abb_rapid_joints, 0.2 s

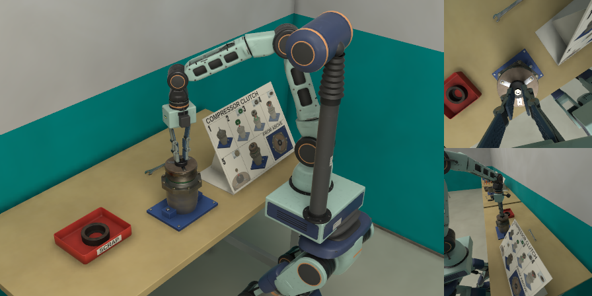R joints -11 14 29 103 -7 65 65, 385 261 229, 0 0 -100, -37 -93 0, 20. Torso joints 309. Base. Camera -790 1428 1259, 55 -65 -52, -76 -65 1
MoveAbsJ [-11.0,13.8,29.3,103.1,-7.2,65.1,64.6], vmax, fine, tool0;
g_MoveTo 19.5;
Set_torso [309.0];
Set_base [0.0,0.0,0.0];

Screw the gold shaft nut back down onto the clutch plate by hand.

MoveAbsJ [-6.8,14.5,34.1,103.0,-8.3,65.5,38.9], vmax, fine, tool0;
Set_base [0.0,0.1,0.0];
